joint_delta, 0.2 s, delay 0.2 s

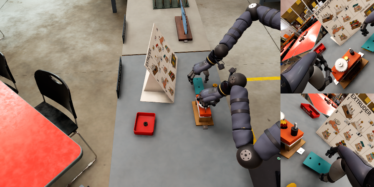R joints 76 55 -102 114 37 -51 65, 519 -188 892, 0 1 -100, 97 26 0, 63, tips 15 8 125, 23 86 126, 6 85 125, -10 40 66, -22 39 59. L joints 43 26 -58 126 18 -104 65, 464 65 968, 4 -1 -100, -100 1 -4, 3, tips 18 -33 106, 19 -59 108, 7 -45 63, -10 -43 56, -22 -42 51. Torso joints 742. Base. Camera 488 973 1923, 23 -68 -70, -96 -25 -7

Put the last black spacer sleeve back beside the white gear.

R491496499496487499505501t500500500i500500500m500500500r500500500l500500500 L489503492493487515502497t500494496i501509495m500500500r500500501l500500500 B500500500
